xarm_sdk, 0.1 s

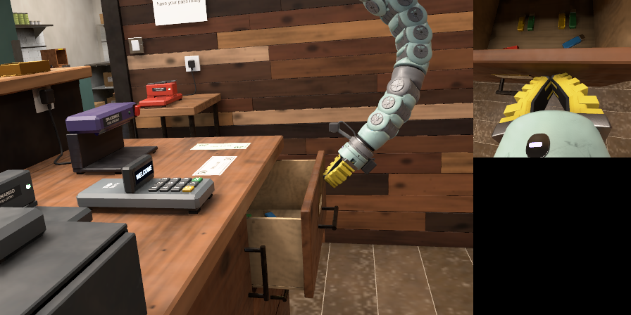R 210 123 135, 40 59 -71, 82 -57 -2, 0. Camera -639 874 513, 84 -48 -26, -51 -86 -8
arm.set_servo_cartesian([209.6, 122.7, 135.0, -178.7, -45.0, 54.1])
arm.set_gripper_position(0)

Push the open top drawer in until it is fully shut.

arm.set_servo_cartesian([240.7, 148.1, 136.0, -179.4, -45.6, 50.9])
